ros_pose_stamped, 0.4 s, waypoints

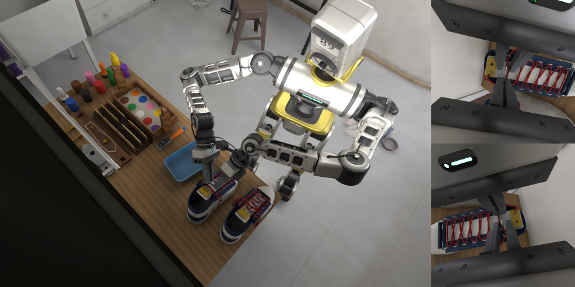R 504 -195 960, 60 46 -66, 78 -17 60, 13. L 508 -156 963, 56 -24 -79, -77 18 -61, 3. Base. Camera 824 -43 1859, -45 -20 -87, -49 87 5
right_pose: {position: {x: 0.5036, y: -0.1953, z: 0.9597}, orientation: {x: 0.644, y: 0.643, z: 0.411, w: 0.055}}
right_gripper: {position: 0.0132}
left_pose: {position: {x: 0.5084, y: -0.1558, z: 0.9628}, orientation: {x: -0.576, y: 0.750, z: -0.284, w: 0.158}}
left_gripper: {position: 0.0031}
base: {forward: 0.0000, left: 0.0000, turn_left: 0.000}

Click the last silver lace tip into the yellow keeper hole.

right_pose: {position: {x: 0.5035, y: -0.1954, z: 0.9596}, orientation: {x: 0.644, y: 0.643, z: 0.411, w: 0.055}}
right_gripper: {position: 0.0002}
left_pose: {position: {x: 0.5083, y: -0.1560, z: 0.9624}, orientation: {x: -0.576, y: 0.750, z: -0.284, w: 0.158}}
left_gripper: {position: 0.0001}
